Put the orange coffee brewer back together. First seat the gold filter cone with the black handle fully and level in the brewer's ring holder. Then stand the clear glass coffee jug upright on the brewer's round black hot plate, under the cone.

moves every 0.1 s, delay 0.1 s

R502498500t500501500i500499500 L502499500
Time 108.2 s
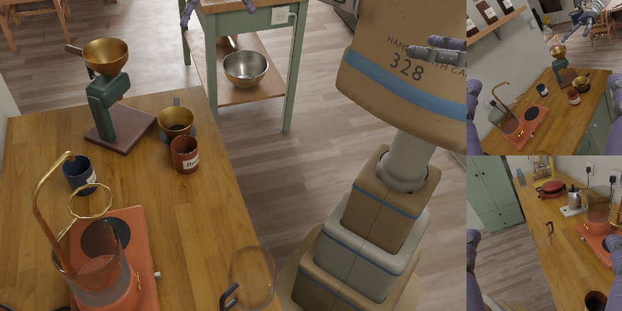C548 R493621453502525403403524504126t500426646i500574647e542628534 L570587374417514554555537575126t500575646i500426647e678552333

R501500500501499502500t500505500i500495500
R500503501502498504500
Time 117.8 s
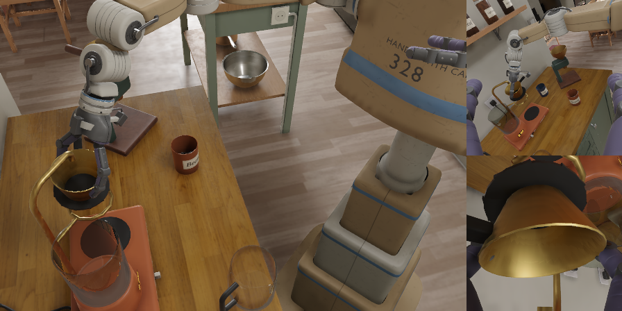C548 R426665376467583455580500440080t500449646i500546647e485601449 L570587374417515554555537575126t500575646i500426647e678552333

hold
R502499501
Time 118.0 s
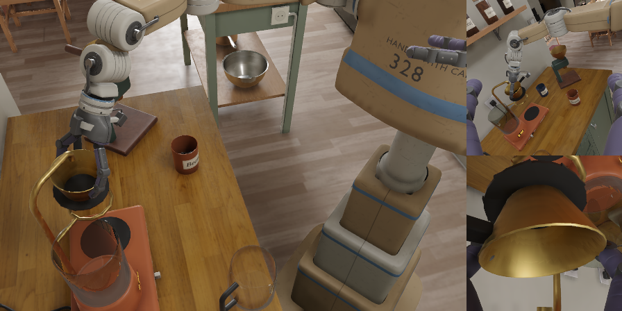C548 R426665376467583455580500440080t500449646i500546647e485601449 L570587374417515554555537575126t500575646i500426647e678552333

R502499500
R502500500500500498500
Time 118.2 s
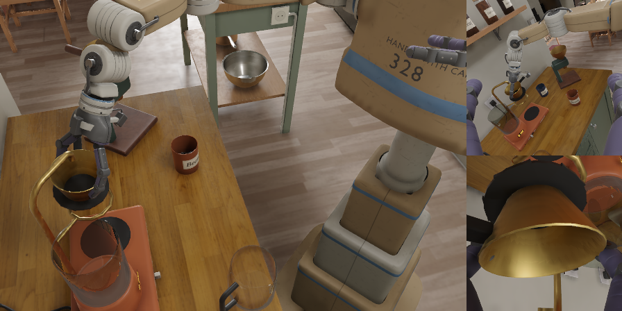C548 R426665376467583455580500440080t500449646i500546647e485602449 L570587374417515554555537575126t500575646i500426647e678552333

R503502500499500495500
R503507499498500491500
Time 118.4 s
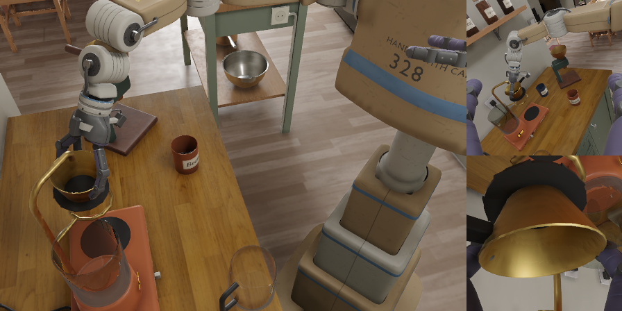C548 R426665375469584455580498440080t500449646i500546647e485602448 L570587374417515554555537575126t500575646i500426647e678552333

R503510499497500489500
R503510499498500492500
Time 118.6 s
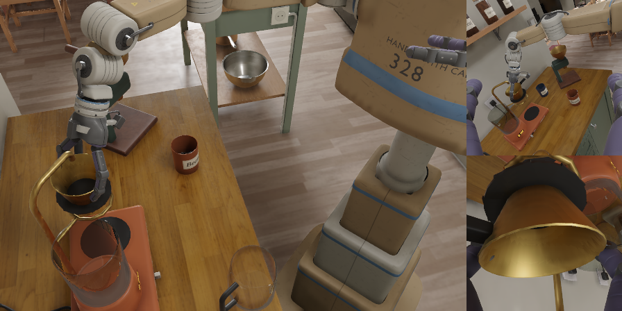C548 R426668375476585453580490440080t500449646i500546647e486602443 L570587374417515554555537575126t500575646i500426647e678552333

R503509500499500497500
R503509501
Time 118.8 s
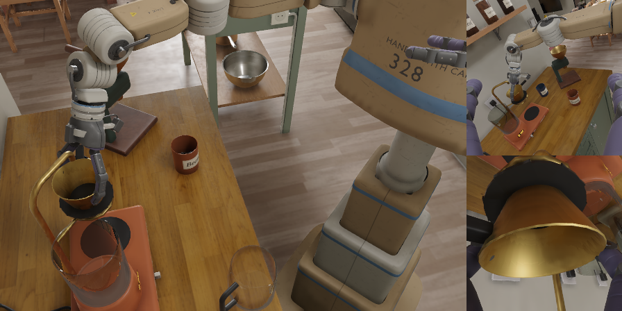C548 R426670374480585452579485441080t500449646i500546647e489604435 L570588374417515554555537575126t500575646i500426647e678552333

R503508503
R503503503500501500500
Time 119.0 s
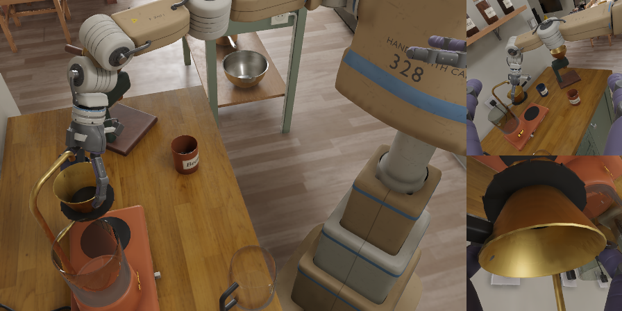C548 R426672374480585452579485441080t500449646i500546647e490606434 L570588373417514554555537575126t500575646i500426647e678552333

R504500502
R504499501500500500500
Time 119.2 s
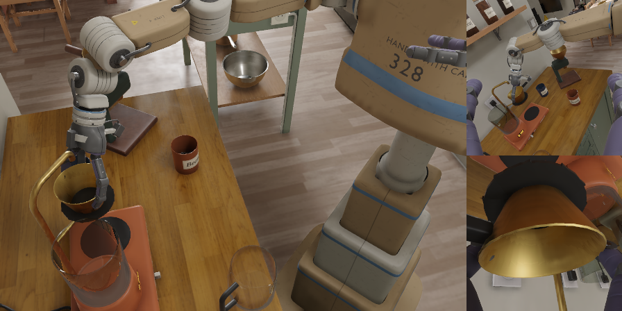C548 R426673375480585452579485440080t500449646i500546647e490606434 L570587374417515554555537575126t500575646i500426647e678552333

hold
hold
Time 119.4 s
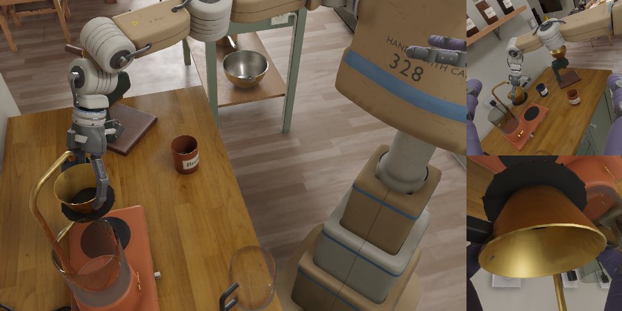C548 R426674375480585452579485440080t500449646i500545647e490606434 L570587374417514554555537575126t500575646i500426647e678552333

R504499502t500510500i500483498
Rt500503500i500494500
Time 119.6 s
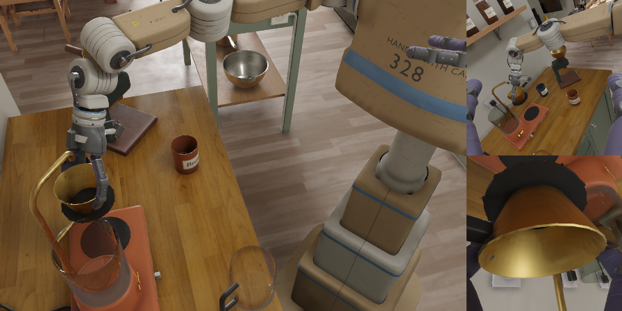C548 R426674374480585452579485440080t500449646i500545647e490606433 L570587374417514554555537575126t500575646i500426647e678552333

R504499503t500499500i500501500
Rt500497500i500503500
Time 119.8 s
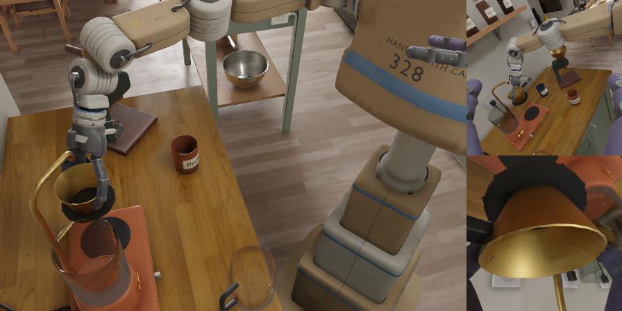C548 R426674375480585452579485441082t500448646i500546647e490606434 L570587374417514554555537575126t500575646i500426647e678552333

R504499502t500495500i500504500
R504499502t500484500i500519500
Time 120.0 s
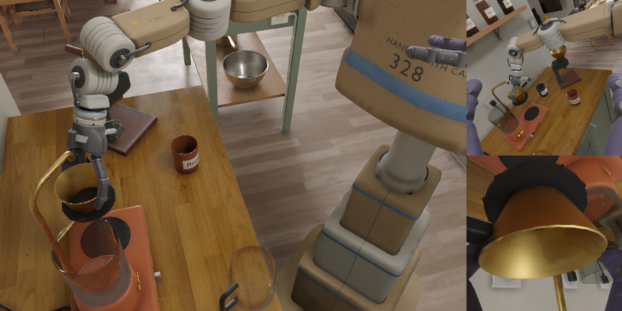C548 R426674375480585452579485440086t500446646i500548647e490606434 L570587374417515554555537575126t500575646i500426647e678552333

R504498503i500519500
Rt500491500
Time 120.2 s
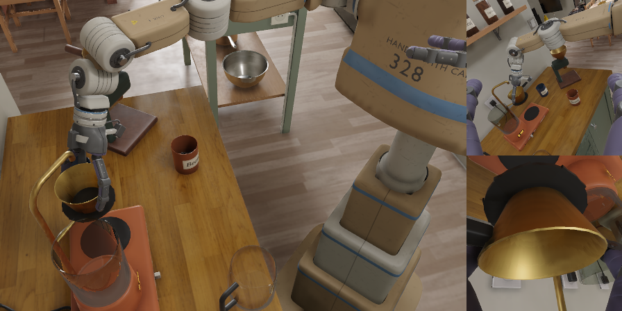C548 R426674375480586452579485440106t500436646i500559647e490607435 L570587374417515554555537575126t500575646i500426647e678552333

R504498503t500499500i500505499
R505497503i500501500
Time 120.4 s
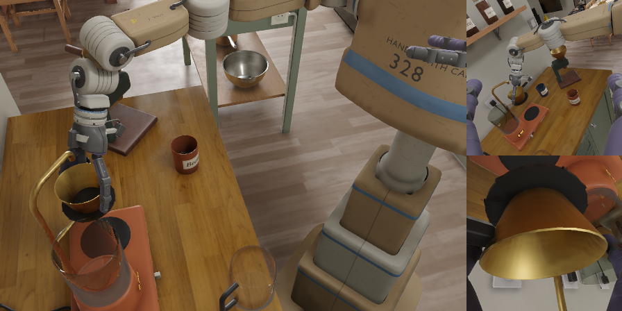C548 R426674375480585452579485440119t500431646i500567647e489606435 L570587374417515554555537575126t500575646i500426647e678552333

R506494505
R507489509
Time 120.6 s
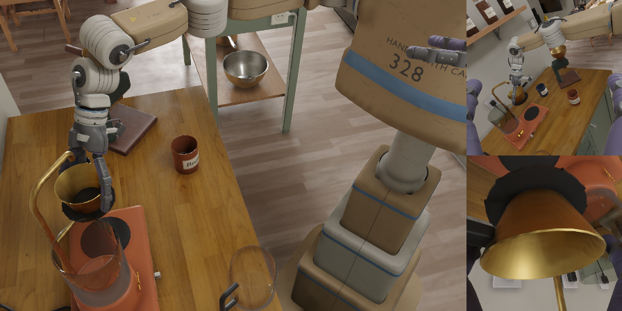C548 R427674376480585452579485440118t500432646i500567647e489606437 L570587374417514554555537575126t500575646i500426647e678552333

R509480515
R512472522
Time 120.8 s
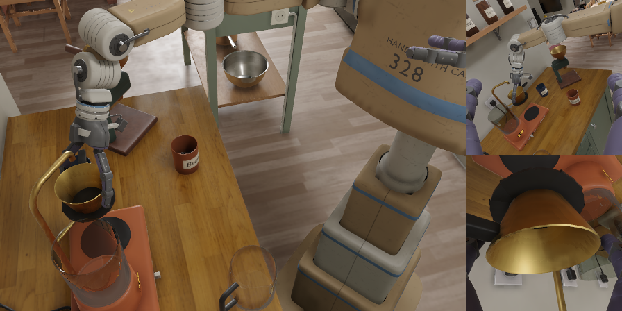C548 R427671378480585452579485440118t500432646i500567647e487605442 L570587374417514554555537575126t500575646i500426647e678552333

R517466527500499500500
R523466526500499501500
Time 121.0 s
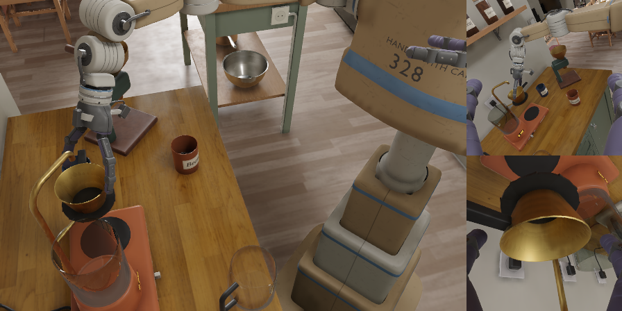C548 R430665383480585452579485440118t500432646i500567647e484603451 L570587374417514554555537575126t500575646i500426647e678552333

R535480516501498503500
R548496505502496505500
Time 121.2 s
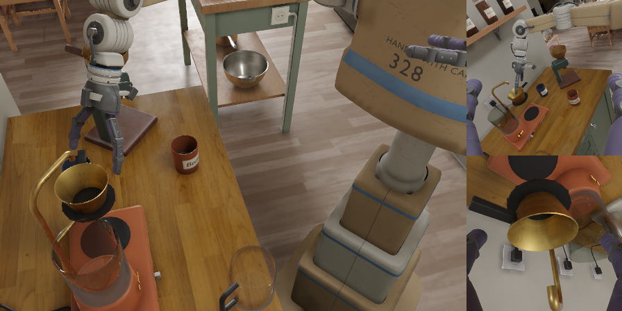C548 R434658388478585452579487440118t500432646i500567647e483601462 L570587374417515554555537575126t500575646i500426647e678552333

R553508498501495506500
R551514495498494505500
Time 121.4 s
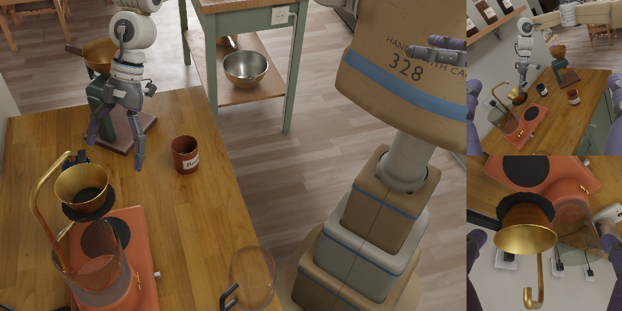C548 R445658388475584452582491443118t500432646i500567647e483602469 L570587374417515554555537575126t500575646i500426647e678552333

R550519493495493503500
R549523492494492503500
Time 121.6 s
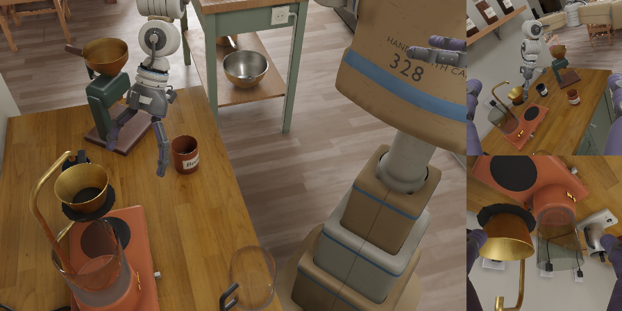C548 R455662387474582450584494446118t500432646i500567647e483605474 L570587373417514554555537575126t500575646i500426647e678552333

R546525491492491503500
R545527490491491503500
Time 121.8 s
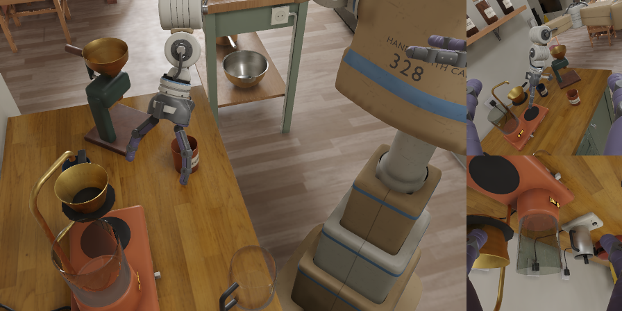C548 R465667385475579444587494452118t500432646i500567647e484608477 L570587374417515554555537575126t500575646i500426647e678552333

R544528489490491504500
R543529488490492504500
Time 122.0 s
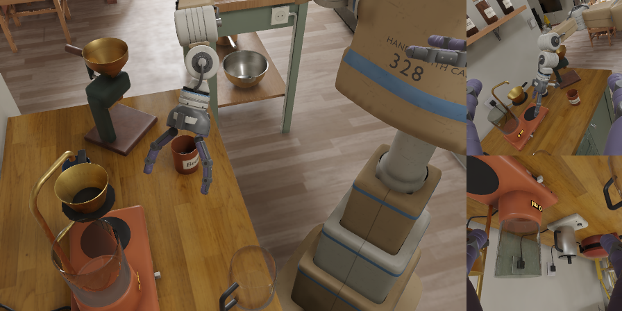C548 R472672383476576439590493456118t500432646i500567647e485612480 L570587374417515554555537575126t500575646i500426647e678552333

R543529488490493504500e503522501
R542528489490494505500e504525497
